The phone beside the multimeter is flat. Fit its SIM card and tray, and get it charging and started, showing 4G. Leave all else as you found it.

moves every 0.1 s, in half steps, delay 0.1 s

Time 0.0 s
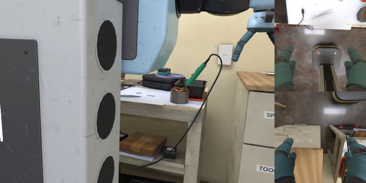C511 R595505435500600500404500529112t519434631i519566631m481566631r481434631e605461360 L484499471500600500596500471112t519566631i519434631m481434631r481566631e410455455

R498498498 L498500498
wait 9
B504500502
B515499505
B528498510
B539497514
B545496516
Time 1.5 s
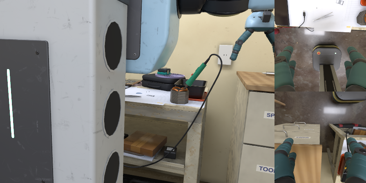C511 R595504441500600500404500528112t519434631i519566631m481566631r481434631e607461368 L484498476500600500596500472112t519566631i519434631m481434631r481566631e411455459

B544497516
B537497514
B526498510
B513499505
B504500507
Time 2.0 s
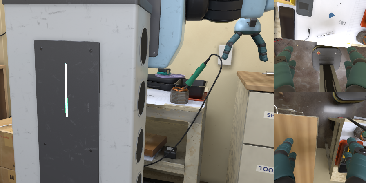C511 R598505469500600499403500523112t519434631i519566631m481566631r481434631e614461394 L486499497500600499597500477112t519566631i519434631m481434631r481566631e413455475

B504499519
B508498535
B513497549
B517497560
B519496567
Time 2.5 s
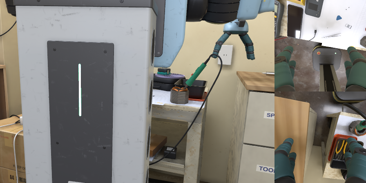C511 R591505482500600500401500513112t519434631i519566631m481566631r481434631e613461410 L476499500500600500599500487112t519566631i519434631m481434631r481566631e406455472

B519496570
B519496570
B518497565
B515497557
B512498545
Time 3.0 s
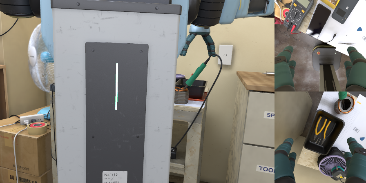C511 R565505516500600500401500487112t519434631i519566631m481566631r481434631e605461452 L450499503500600500599500513112t519566631i519434631m481434631r481566631e389455458

B508498531
B504499515
hold
hold
hold
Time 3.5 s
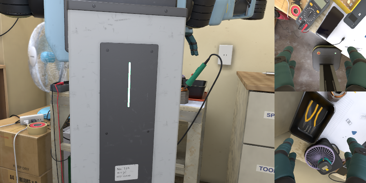C511 R553505526500600500403500478112t519434631i519566631m481566631r481434631e599461467 L439499503500600500597500522112t519566631i519434631m481434631r481566631e383455452

hold
hold
R500506498e498506502 L500506498e500508502
R500520498e498522502 L500520498e500522502
R500538498e498536502 L500538498e500538500
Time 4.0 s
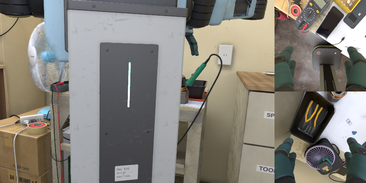C511 R553505526500600500403500478112t519434631i519566631m481566631r481434631e600461467 L440499503500600500597500522112t519566631i519434631m481434631r481566631e383455452

R500550498e498548502 L498550498e500550500
R498550498e498550502 L498550498e500552500
R498538498e498544502 L498540498e502544500
Le502528502
hold
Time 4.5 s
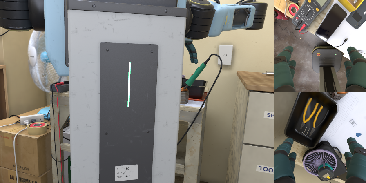C511 R553515526500600500403500478112t519434631i519566631m481566631r481434631e600471467 L440508503500600500597500522112t519566631i519434631m481434631r481566631e383464452

hold
hold
hold
R518504509502520500500t500507500i500493500m500493500r500507500
R538506522504540499500t500512500i500488500m500488500r500512500
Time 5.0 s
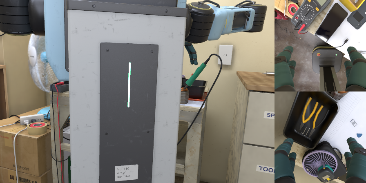C511 R553516526500600500402500478112t519434631i519566631m481566631r481434631e599472467 L439509503500600500597500522112t519566631i519434631m481434631r481566631e383466452

R556508536506558497500t500511500
R567508542508568497500t500511499i500489499m500489499r500511499
R572510545508574497500t500511500i500489500m500489500r500511500 L500500498
R574510547510576496500t500511495i500489497m500489497r500511497
R572510547510576496500t500513488i500488490m500488490r500512490
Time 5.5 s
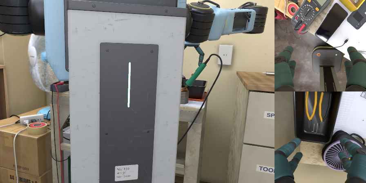C511 R566518535502600503403501523080t519453631i519549631m481549631r481451631e600473466 L440510503500600500597500522112t519566631i519434631m481434631r481566631e383466452

R572510547509576494500t500517482i500486485m500486485r500514485
R572512547507578495500t500514485i500485484m500485484r500515484
R570518545507578495500t500510489i500487487m500487487r500513487
R568530544507576495500t500509494i500490490m500490490r500510490
R563544540507576493500t500509497i500492494m500492494r500508494e480500526
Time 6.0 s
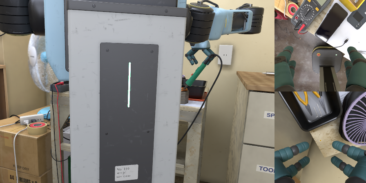C511 R582521545507600505430501572039t519473611i519528614m481528614r481472614e599474468 L440510503500600500597500522112t519566631i519434631m481434631r481566631e383466452

R557560537507576493500t500510499i500492497m500492497r500508497e478502526
R552574532507576491500t500505500i500490499m500490499r500510499
R538588522505570491500t500505500i500494500m500494500r500506500
R525594514505562493500i500495500m500495500r500505500
R511588508503548493500t500503498i500497498m500497498r500503498
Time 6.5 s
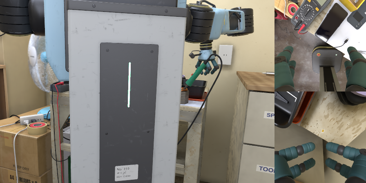C511 R593536553515599502478501597017t519484609i519517609m481517609r481483609e594475474 L440510503500600500597500522112t519566631i519434631m481434631r481566631e383466452

R505570503503534495500t500506496i500491494m500491494r500509494
R500544500502518498500t500499500i500498500m500498500r500502500
Rt500499501
Rt500497502i500503503m500503503r500497503
hold
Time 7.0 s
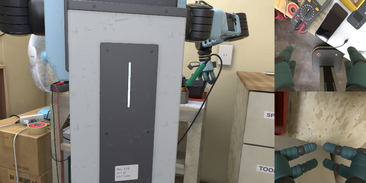C511 R594548553517599500497500600011t519486608i519513608m481513608r481487608e591479478 L440510503500600500597500522112t519566631i519434631m481434631r481566631e383466452

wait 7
R497496496
hold
hold
R499496496
hold
hold
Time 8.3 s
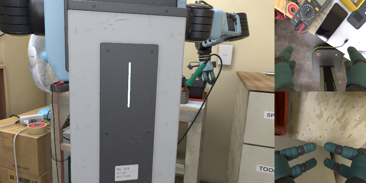C511 R594548553517599500497500600013t519485609i519515609m481515609r481486609e591479478 L440510503500600500597500522112t519566631i519434631m481434631r481566631e383466452

hold
R498508498500502500500
R498518498
R498526500
R498528500
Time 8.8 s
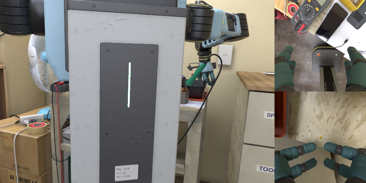C511 R594550553517599500498500600013t519485609i519515609m481515609r481485609e591480478 L440510503500600500597500522112t519566631i519434631m481434631r481566631e383466452

R498526498
R498522498
R500514498
R500506498
hold
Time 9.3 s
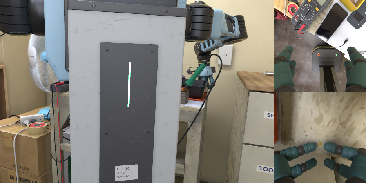C511 R594554553517599500498500600013t519485609i519514609m481515609r481485609e590482479 L440510503500600500597500522112t519566631i519434631m481434631r481566631e383466452

Rt500500501 L500500498
R500502498500500498500
hold
Rt500504501i500496501m500495500r500505500
hold
Rt500504501i500496501m500495500r500505500
Rt500505501i500496501m500495500r500505500
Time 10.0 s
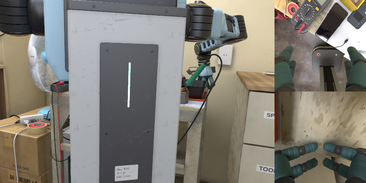C511 R594554553517599500498500600007t519489609i519512608m481512609r481488609e590482479 L440510503500600500597500522112t519566631i519434631m481434631r481566631e383466452

Ri500496501m500495500r500505500
Rt500505501i500496501m500495500r500505500
Rt500500501i500500501m500498500r500502500
Rt500501499i500498498m500498498r500502498
Rt500502497i500496496m500497496r500503496
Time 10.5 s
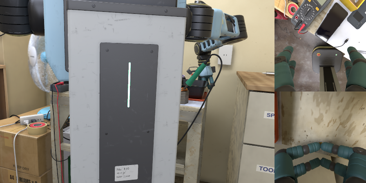C511 R593554553517599500498500600000t519493610i519509610m481507610r481493610e590482479 L439510503500600500597500522112t519566631i519434631m481434631r481566631e383466452

Ri500496497
Rt500503499i500495498m500496497r500504497
hold
hold
R500496498
R500490498
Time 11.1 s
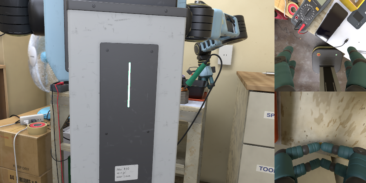C511 R594554553517599500498500600000t519493609i519508609m481506608r481494608e590482479 L440510503500600500597500522112t519566631i519434631m481434631r481566631e383466452

R500482498
R500476498
R500464498t500502498i500497497m500498499r500502499
R500452498
R498436498e501474496
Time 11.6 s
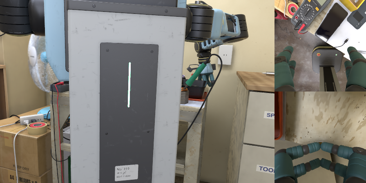C511 R594550553517598500498500600000t519493609i519508609m481506609r481494609e591481478 L440510503500600500597500522112t519566631i519434631m481434631r481566631e383466452

R497424496i500497498
R498414498t500502499
R500414498
R500420498
R500434498i500496498
